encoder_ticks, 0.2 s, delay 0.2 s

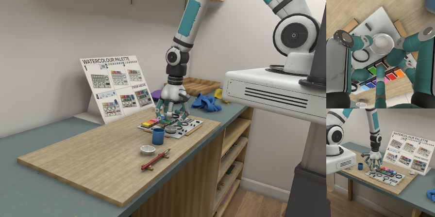R joints -6 35 127 -1 18 -6, 458 40 67, 0 -1 -100, 98 22 0, 54, tips 0 -35 147, 26 -8 108, 20 28 147, -21 28 146, -26 -8 109. Torso joints 779. Base. Camera -186 875 406, 62 -74 -27, -75 -65 9
1982,2448,3490,2038,2252,1981,54,0,-35,147,26,-8,108,20,28,147,-21,28,146,-26,-8,109,779,0,0,2048

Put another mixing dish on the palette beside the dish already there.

2083,2492,3330,2043,2368,1875,54,0,-35,147,25,-8,108,21,29,147,-21,29,147,-26,-8,108,778,0,0,2048
